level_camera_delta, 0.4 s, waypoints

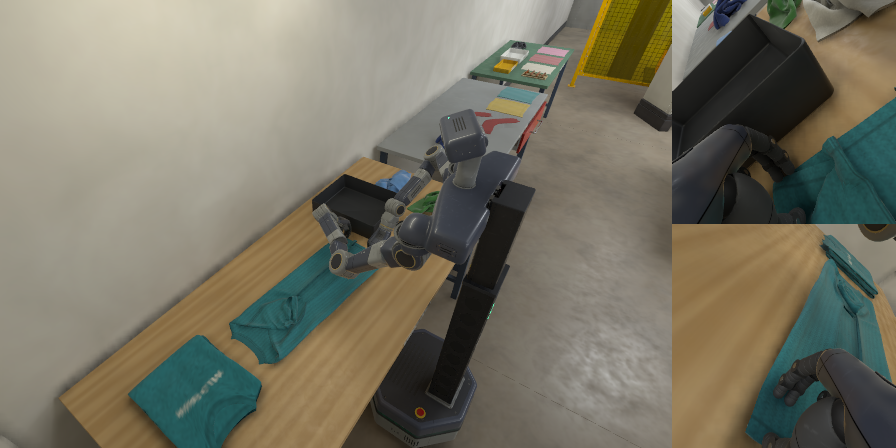R 185 1170 1160, -1 100 -1, -63 -2 -78, 34, tips 15 22 124, 24 71 125, 7 71 125, -10 40 66, -22 39 60. L 27 1170 1298, 0 100 1, -64 1 -77, 34, tips 15 -22 124, 24 -71 125, 6 -71 125, -10 -40 66, -21 -39 60. Base. Camera 1987, 0 64 77, 100 0 0

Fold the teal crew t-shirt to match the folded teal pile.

R498504498500500500466t504536488i497481495m499482494r500500495l501500496 L497504496500500500466t504465488i498519496m499519495r500500495l502500495 B500500500
